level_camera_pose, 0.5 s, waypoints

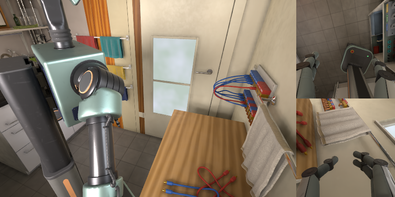R 284 608 224, 90 -25 35, -17 -95 -25, 36, tips 0 -27 145, 12 26 147, -12 26 147. L -290 722 889, 0 100 0, 81 0 -59, 126, tips 0 75 145, 12 -74 147, -12 -74 147. Base. Camera 1523, -1 51 86, 100 2 0
R571652306590475535483405475036t500500500i500500500m500500500 L428680472500600500581500441126t500500500i500500500m500500500 B500500500

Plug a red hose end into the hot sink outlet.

R574652311595470498475425439036 L428681472
